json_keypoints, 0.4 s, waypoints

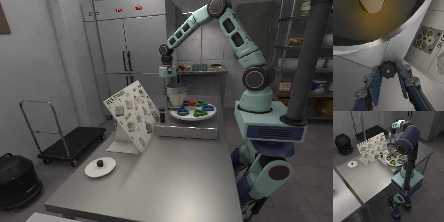R 491 -220 164, 0 0 -100, 79 61 0, 29. Base. Camera 257 839 502, 22 -90 -38, -98 -21 -6
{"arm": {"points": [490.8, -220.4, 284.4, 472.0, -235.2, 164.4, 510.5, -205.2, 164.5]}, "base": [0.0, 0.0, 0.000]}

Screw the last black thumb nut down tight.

{"arm": {"points": [489.4, -220.2, 284.4, 480.0, -222.1, 164.4, 499.7, -218.5, 164.5]}, "base": [-0.1, -0.2, 0.000]}
